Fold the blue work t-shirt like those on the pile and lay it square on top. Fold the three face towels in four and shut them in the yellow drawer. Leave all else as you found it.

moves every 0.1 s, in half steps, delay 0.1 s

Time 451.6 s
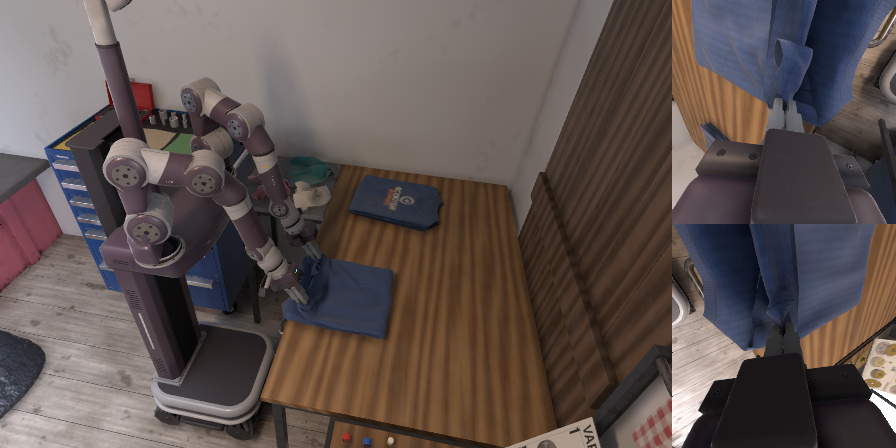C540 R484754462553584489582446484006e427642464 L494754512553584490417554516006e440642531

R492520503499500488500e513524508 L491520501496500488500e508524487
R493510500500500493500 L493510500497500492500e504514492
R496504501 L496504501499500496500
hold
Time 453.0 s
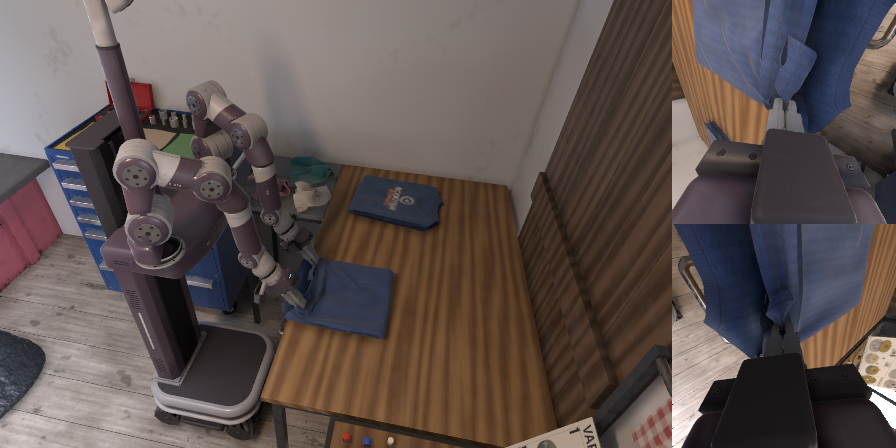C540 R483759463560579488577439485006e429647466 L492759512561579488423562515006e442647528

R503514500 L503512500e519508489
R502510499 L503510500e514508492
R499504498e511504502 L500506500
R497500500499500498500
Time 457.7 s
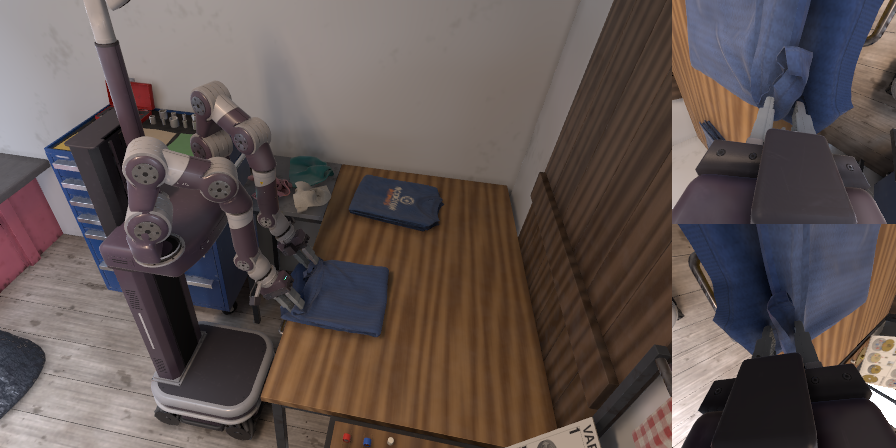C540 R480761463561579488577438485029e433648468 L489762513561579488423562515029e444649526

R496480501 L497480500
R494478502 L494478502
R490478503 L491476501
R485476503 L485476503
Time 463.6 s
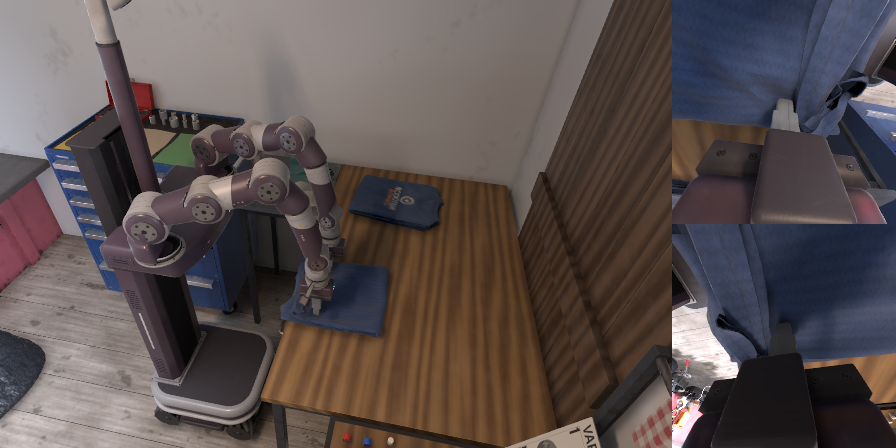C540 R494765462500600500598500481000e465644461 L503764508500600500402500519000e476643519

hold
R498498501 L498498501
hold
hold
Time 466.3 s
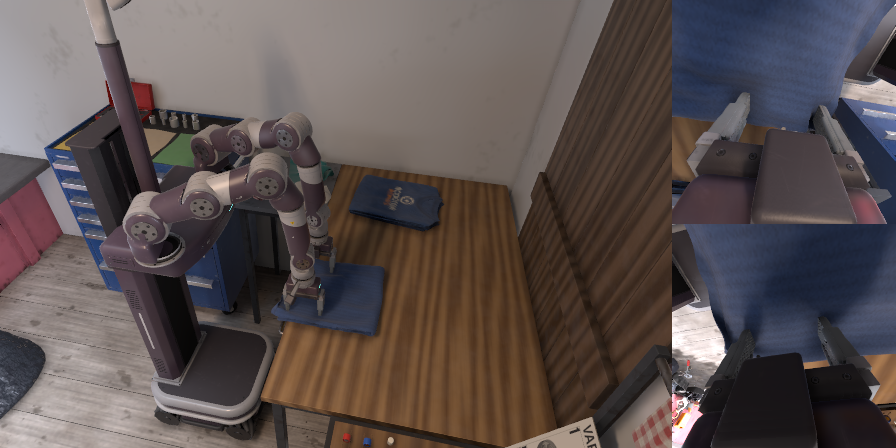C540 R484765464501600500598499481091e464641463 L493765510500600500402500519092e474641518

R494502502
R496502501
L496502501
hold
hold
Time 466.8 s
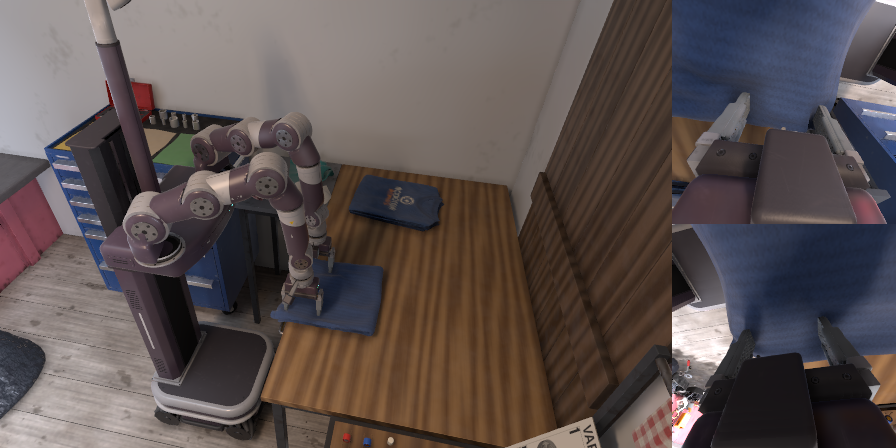C540 R483765464501600500598499481092e464641463 L492765510501600500402501519093e474640518

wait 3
R497498500 L497498502
R497496500 L498496501
R500496500 L500496500
R504498499 L502496499
R510498497 L506496498
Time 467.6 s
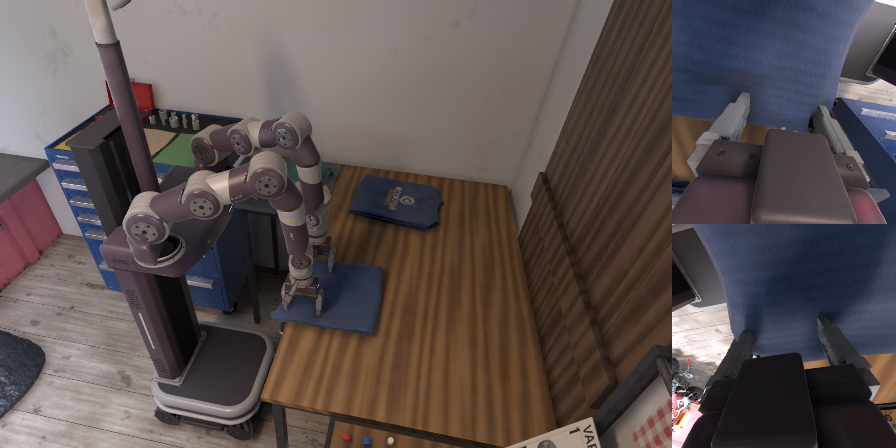C540 R483765464501600500598500481091e463641463 L492764510500600500402500519092e474640518

R516498495 L512498499
R519500496 L513500498
R518500497 L510500497
R513498498 L509498499
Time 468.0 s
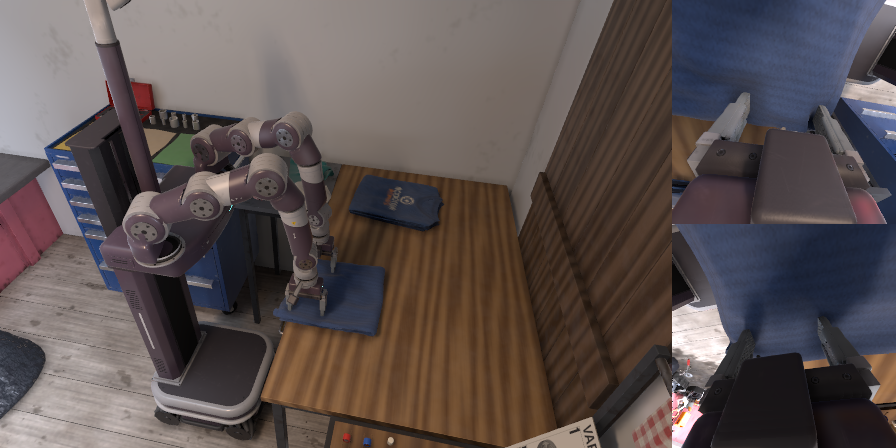C540 R486765463500600500598500481091e464642462 L494764509500600500402500519092e474640518

R509498499 L504498499
L500500500
R500500500
hold
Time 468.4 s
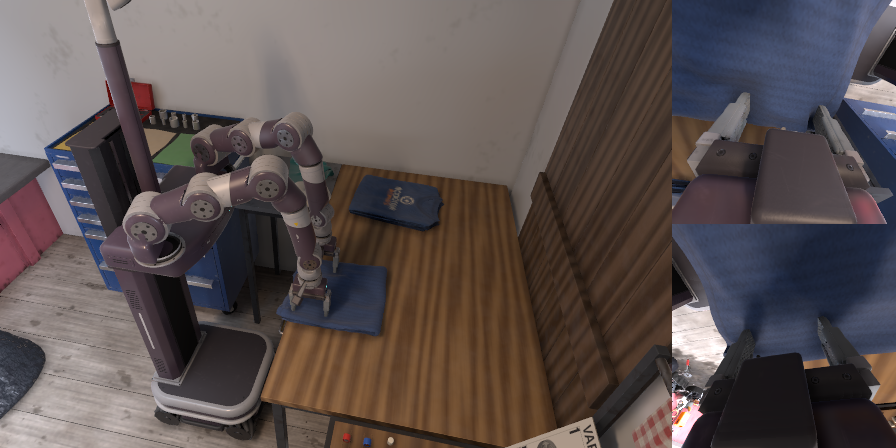C540 R489765463500600500598500481091e464642462 L496764509500600500402500519092e474641519

hold
hold
hold
hold
L498500501
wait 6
R498496501 L500496500
R498484501e500488500 L500486500e501488502
R498470501e502474499 L498470501e503474500
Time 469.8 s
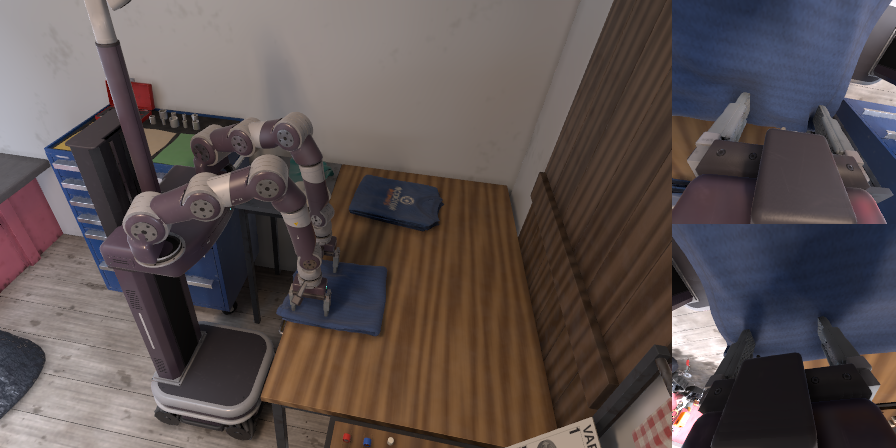C540 R489764463500600500598500481091e464642462 L496763509500600500402500519092e474641519

R500456500e502460499 L498456501e501460502
R497448500e499452498 L497448500e500452503
R497450500e499454498 L497450500e500454503
R498452501e500458500 L498452501e501456502
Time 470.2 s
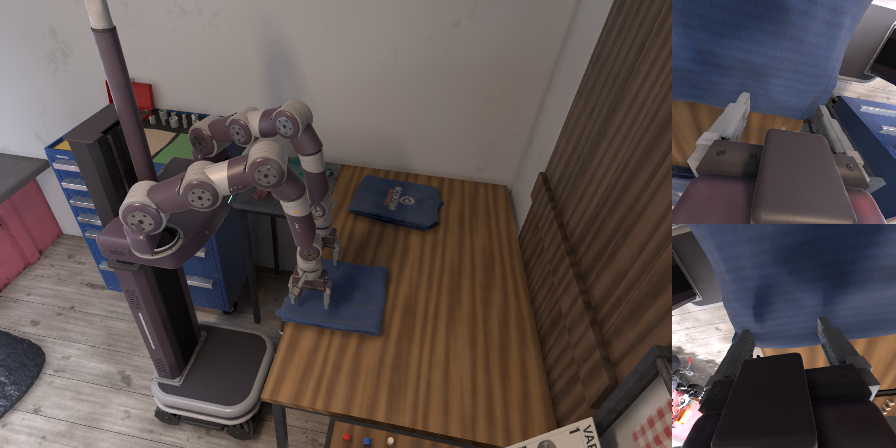C540 R489754463500600500598500481091e464633462 L496754509500600500402500519092e474632519

R498456501e500460500 L498454501e501458502
R498460501e502464499 L497460500e501462502
R497460500e502464499 L497462500e501464502
R497460500e502464499 L500460500e501464502
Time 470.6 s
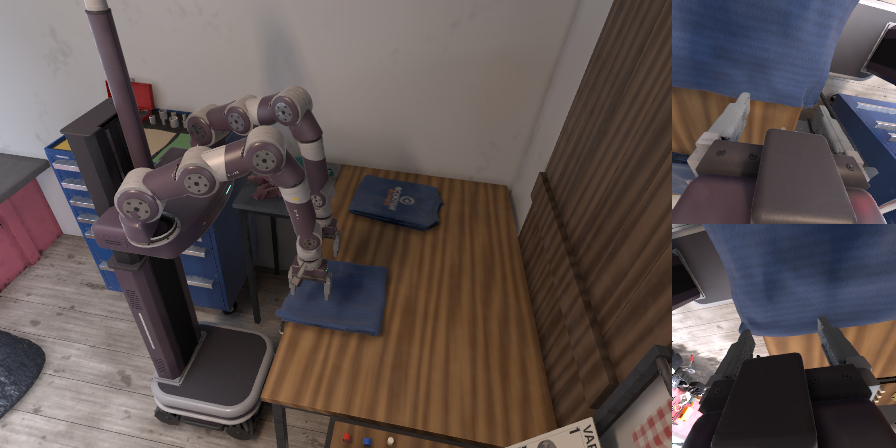C540 R489745463500600500598500481091e464623462 L496744509500600500402500519092e474622519

R498462501e502466499 L498460501e503464500
R498466501e504470499 L497466500e504468499
R500478500e504480499 L497480500e506480498
L498492501
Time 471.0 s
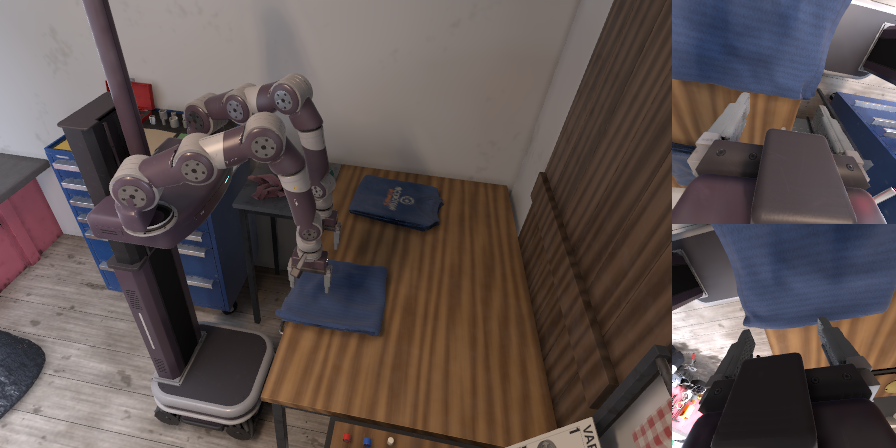C540 R489737463500600500598500481091e464615462 L496736509500600500402500519092e474614519

hold
hold
hold
hold
B497500500
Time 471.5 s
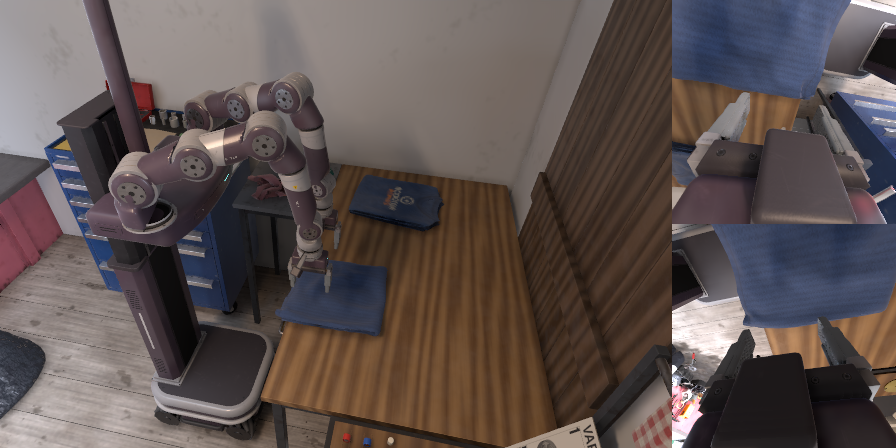C540 R489737463500600500598500481091e464614462 L496736509500600500402500519092e475613519

B487500500
B473500499
L490494503499500498500 B459500499
R487492502 B449500499
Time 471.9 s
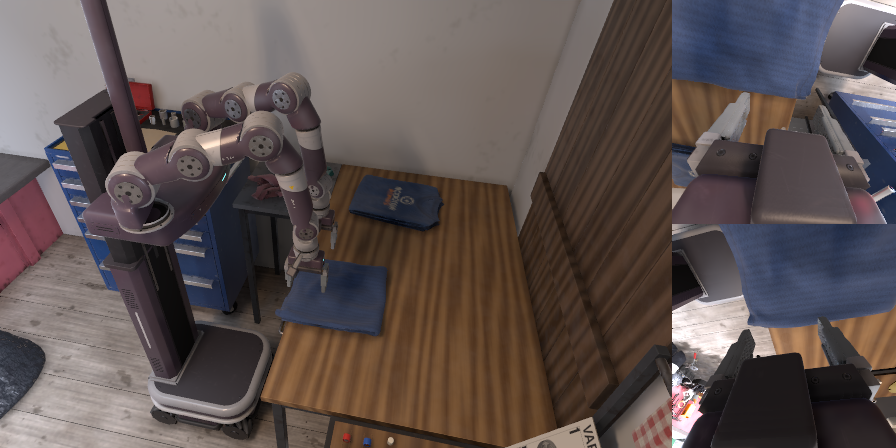C540 R484738463500600500598500481091e458614463 L491737510499600500402499519092e469613520

B447500499
B451500499
B461500499
B474500499
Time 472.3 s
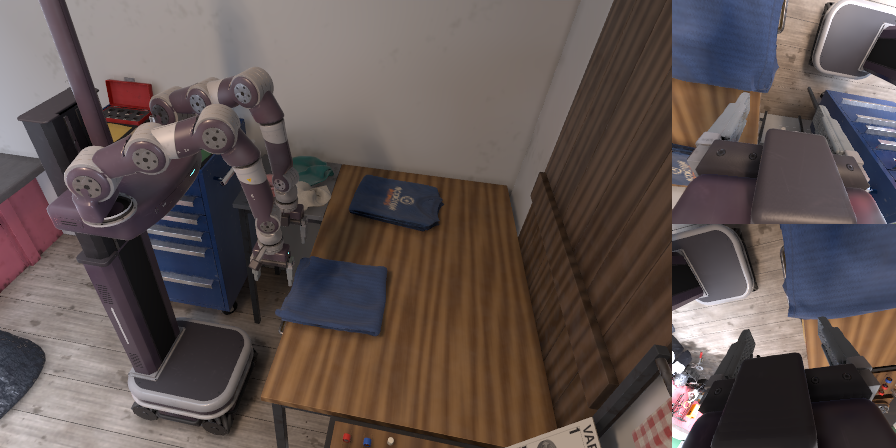C540 R460736468501600500598499481091e436614467 L467736515501600500402501520092e447613524

hold
hold
hold
hold
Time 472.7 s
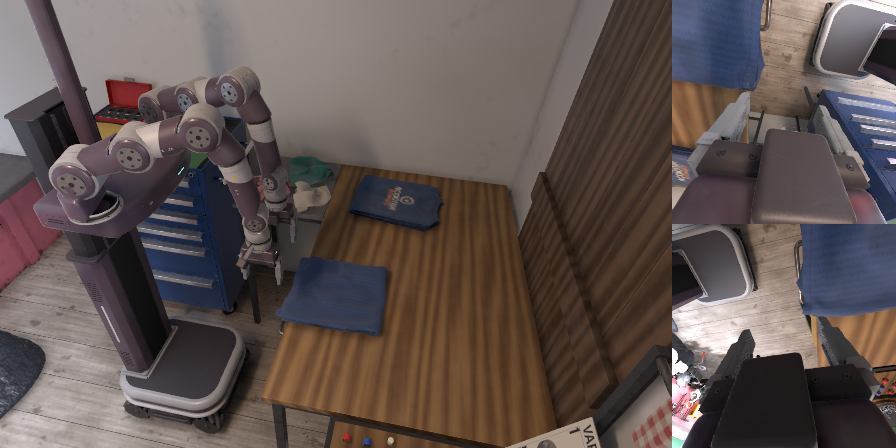C540 R454737469501600500598499481091e430614468 L461736515500600500402500520092e441613525

hold
R491496501 L491496501
R494500502500500497500 L494500499498500497500
R494506505501500494500 L496506498496500495500
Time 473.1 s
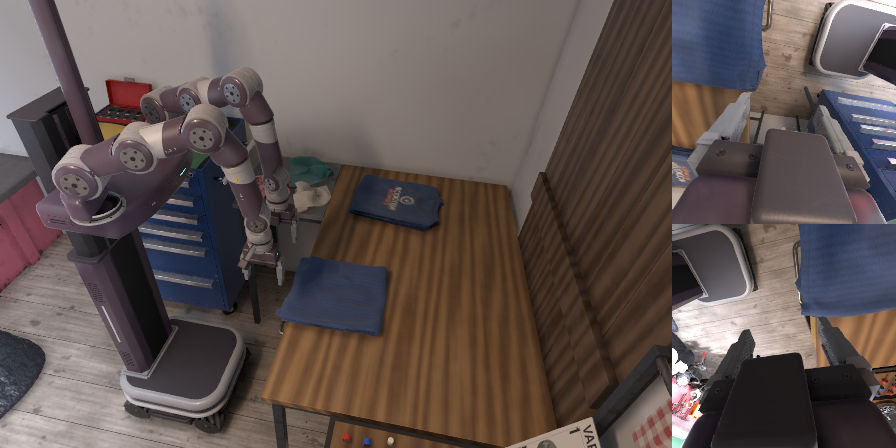C540 R454737469500600500598500481091e430614468 L462736515500600500402500520092e441613525

R489512508501502487500 L492512496496498491500
R485516511501502482495 L485518493493498483495
R481522514500502476500e495518514 L481524491489496478500e501506492
R479528515500504470493e495528516 L479528491488496474496e499530481
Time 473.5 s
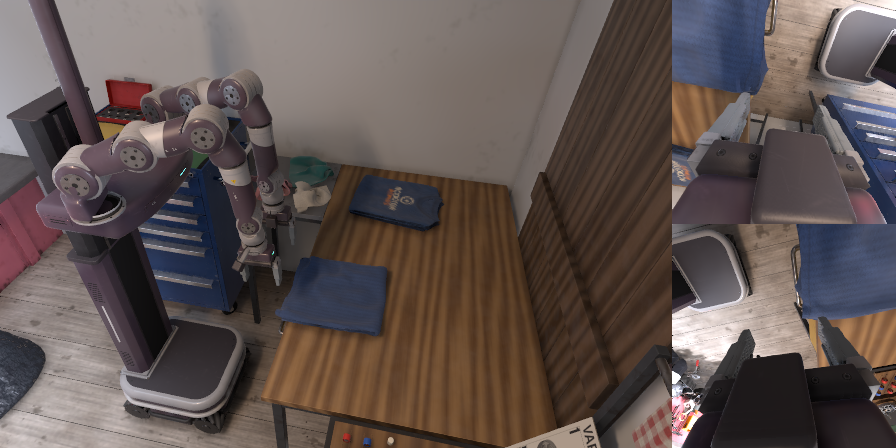C540 R453740470509600501598491480090e430615469 L460739514508600496402508519088e441614523

R481532514499504468500 L480532493488496469500
R485532511499504468497 L482534496488496469497
R489532505498504467500 L486534498489496468500
R487532502496504468500 L487534499489496468500
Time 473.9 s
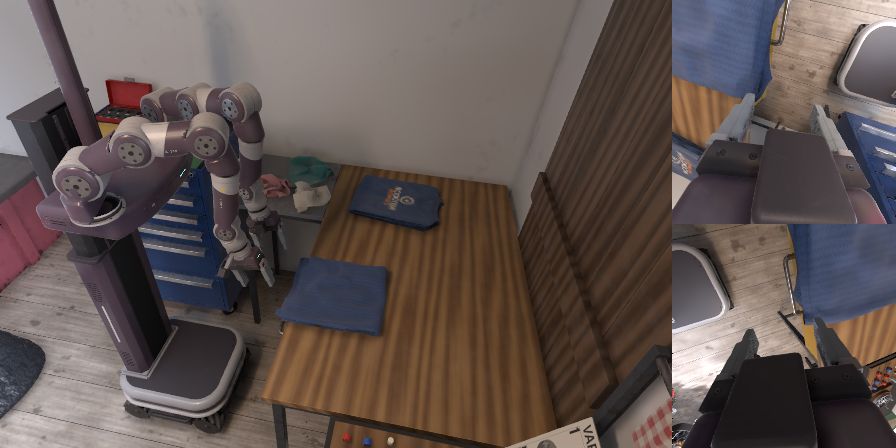C540 R449747473532595500592469477080e430623474 L456747513529595488406531514081e441623518

R488532501494504468500 L490532503491496467500
R492530499494504468500 L492530506494496468500
R494520499495502479500 L494520505496498478500
R494508499497500492497 L496506501499498491497
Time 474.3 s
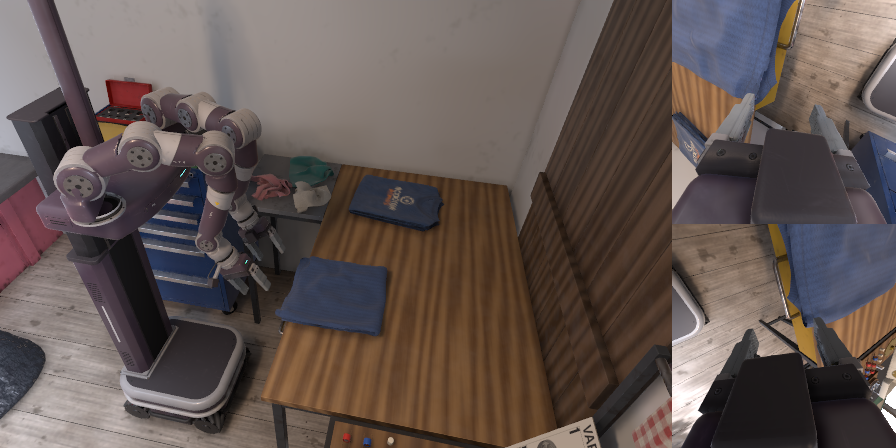C540 R447754473554584496581447476080e430638479 L455754513551585484415553509081e439639512

Le481496514
L500500500500500500500
R500498500
R500504500500500493500 L498506501498500494500
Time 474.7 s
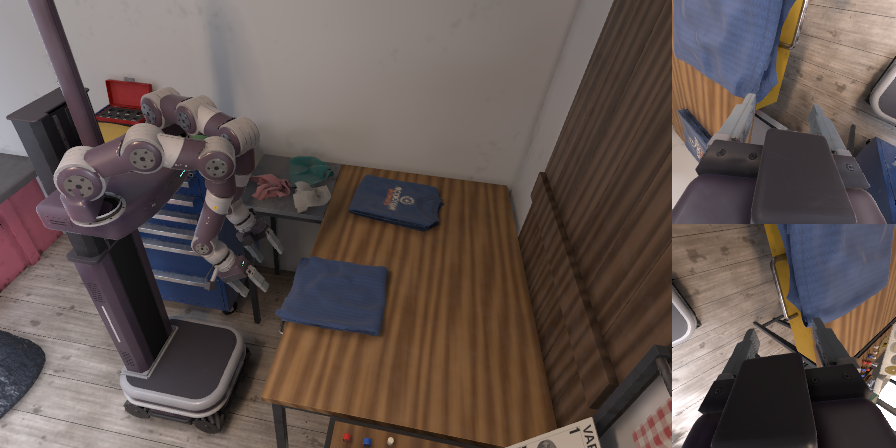C540 R447755473556582495580444476077e430641481 L454755513554583484417556508078e438641511

R498498501500500500500 L498498501500500500500
R496494501501500504497
R497496500 L497496500501500502497
hold
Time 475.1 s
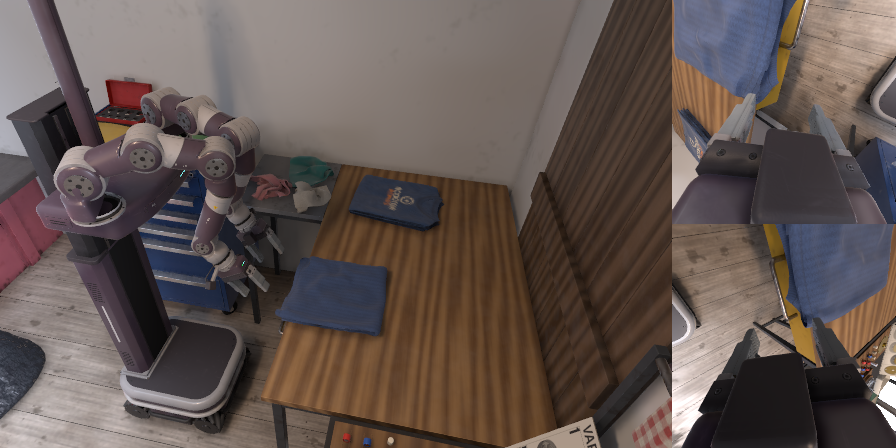C540 R447755473556582495579444476077e430641481 L454755513554583484417556508078e439641511

L500498500
R498498501500500500488 L500498500500500500491
R499500498499500498500 L500500503499500498500
R499502496496498495503 L499500506501502494503
